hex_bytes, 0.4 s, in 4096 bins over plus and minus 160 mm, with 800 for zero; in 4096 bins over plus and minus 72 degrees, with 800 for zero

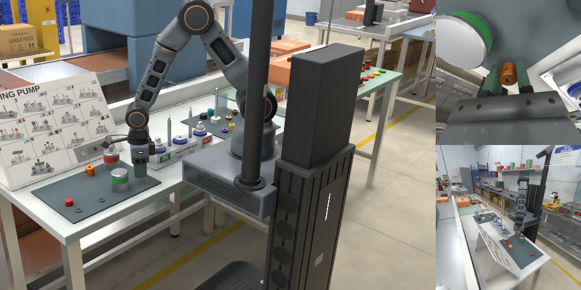R -221 690 1261, 0 100 0, -22 0 97, 29. Base. Camera 730, 2 43 90, 100 -4 0

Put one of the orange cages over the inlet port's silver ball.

6C2A8140E8018087E5BDA800800800
